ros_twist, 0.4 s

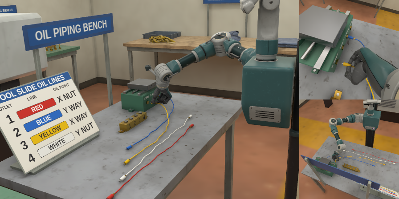R 629 -272 38, 45 18 -88, -13 -96 -26, 0, tips 18 35 106, 19 57 107, 7 45 63, -10 43 56, -22 42 51. Base. Camera -113 1278 619, 42 -85 -31, -90 -43 -5

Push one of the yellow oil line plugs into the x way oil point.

twist: {linear: {x: 0.012, y: 0.000, z: -0.002}, angular: {x: 0.00, y: 0.00, z: 0.00}}
gripper: {position: 0.000}
thumb: {thumb_x: 0.000, thumb_y: -0.004, thumb_z: 0.001}
index: {index_x: 0.000, index_y: 0.003, index_z: 0.001}
middle: {middle_x: 0.000, middle_y: 0.000, middle_z: 0.005}
ring: {ring_x: 0.000, ring_y: 0.000, ring_z: 0.003}
little: {little_x: 0.001, little_y: -0.003, little_z: 0.006}
cmd_vel: {linear: {x: 0.000, y: 0.000}, angular: {z: 0.000}}
